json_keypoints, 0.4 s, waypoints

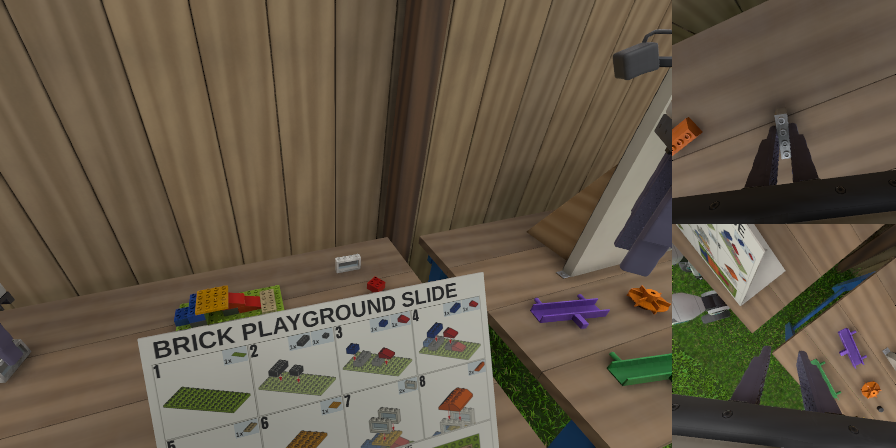R 481 -304 323, 0 0 -100, 91 -41 0, 38. L 436 646 32, 0 0 -100, 17 -98 0, 14. Base. Camera 158 10 553, 83 9 -56, 11 -99 0
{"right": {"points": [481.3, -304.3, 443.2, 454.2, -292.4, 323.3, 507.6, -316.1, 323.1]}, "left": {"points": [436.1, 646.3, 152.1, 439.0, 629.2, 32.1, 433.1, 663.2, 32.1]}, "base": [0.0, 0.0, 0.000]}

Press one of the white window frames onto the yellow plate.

{"left": {"points": [454.8, 613.7, 184.5, 454.9, 603.6, 64.5, 454.2, 623.5, 64.5]}}
